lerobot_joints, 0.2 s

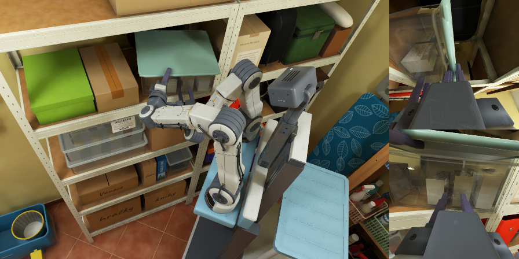R joints -54 15 132 -70 102 149, 584 -146 1460, 51 -86 0, -86 -51 0, 33. L joints -8 6 117 99 76 -35, 645 -102 1569, 14 -99 0, -1 0 100, 7. Torso joints 976. Camera 337 714 2330, 12 -61 -79, -93 -34 12
{"right_j1.pos": -54.1, "right_j2.pos": 14.6, "right_j3.pos": 132.3, "right_j4.pos": -70.1, "right_j5.pos": 102.4, "right_j6.pos": 148.9, "right_grip.pos": 41, "left_j1.pos": -8.1, "left_j2.pos": 6.0, "left_j3.pos": 117.3, "left_j4.pos": 99.2, "left_j5.pos": 76.4, "left_j6.pos": -34.7, "left_grip.pos": 8, "t1.pos": 975.8}

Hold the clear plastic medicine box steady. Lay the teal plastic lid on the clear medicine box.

{"right_j1.pos": -54.0, "right_j2.pos": 14.6, "right_j3.pos": 132.3, "right_j4.pos": -70.1, "right_j5.pos": 102.4, "right_j6.pos": 148.9, "right_grip.pos": 41, "left_j1.pos": -8.2, "left_j2.pos": 6.0, "left_j3.pos": 117.9, "left_j4.pos": 99.8, "left_j5.pos": 76.6, "left_j6.pos": -35.3, "left_grip.pos": 0, "t1.pos": 975.9}
